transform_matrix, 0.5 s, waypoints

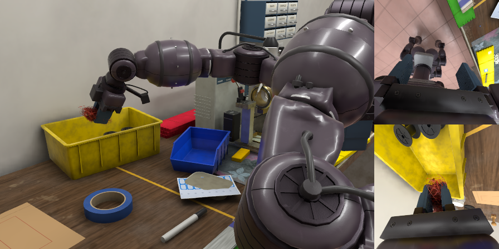R 953 -502 156, 44 -22 -87, -37 84 -40, 20. L 482 -72 261, 0 0 -100, 0 -100 0, 94. Camera 761 461 468, -5 -94 -34, -100 6 0
right matrix: -0.816 -0.372 0.443 0.953 -0.501 0.837 -0.221 -0.502 -0.288 -0.402 -0.869 0.156; gripper: 0.020
left matrix: 1.000 0.002 -0.001 0.482 0.002 -1.000 -0.002 -0.072 -0.001 0.002 -1.000 0.261; gripper: 0.094

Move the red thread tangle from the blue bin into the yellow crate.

right matrix: -0.814 -0.172 0.554 1.019 -0.376 0.884 -0.279 -0.565 -0.442 -0.436 -0.784 0.118; gripper: 0.019
left matrix: 1.000 0.002 -0.001 0.482 0.002 -1.000 -0.002 -0.071 -0.001 0.002 -1.000 0.261
